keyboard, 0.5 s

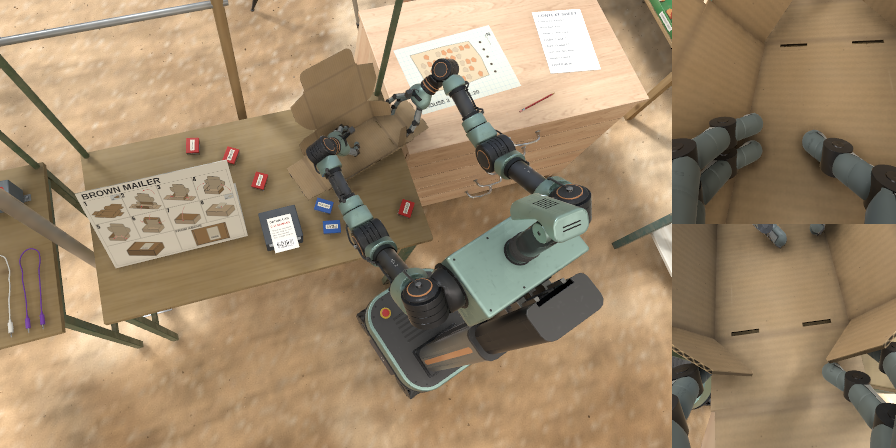R 307 1552 917, -53 78 -33, -49 4 87, 97, tips 0 -62 148, 12 66 147, -12 38 149. L 148 1579 849, 48 68 55, 61 19 -77, 30, tips 0 23 144, 12 -24 146, -12 -24 146. Base. Camera 1601, 6 95 32, 100 -6 0

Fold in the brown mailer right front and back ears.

R> a20 r2 s13 i2 l4 x17 thumb 0 2 -3 index 0 -6 -2 middle 0 21 1 L> z23
